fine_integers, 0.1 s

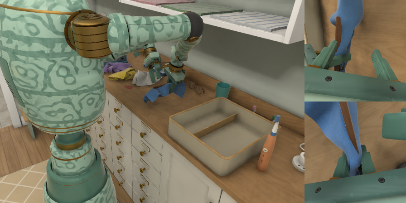R 511 -43 72, 3 26 -96, 10 96 26, 20. L 471 26 111, -14 -60 -78, 18 76 -62, 70. Base. Camera -200 -851 600, 52 70 -49, 81 -58 3
51108,-4281,7159,1685,30914,4143,1998,47150,2596,11102,-3371,-28783,10021,6995,0,0,0

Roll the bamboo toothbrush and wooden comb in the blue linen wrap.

51146,-4812,7469,1269,31152,2862,1452,47159,2595,11125,-3385,-28780,10018,6995,0,9,0
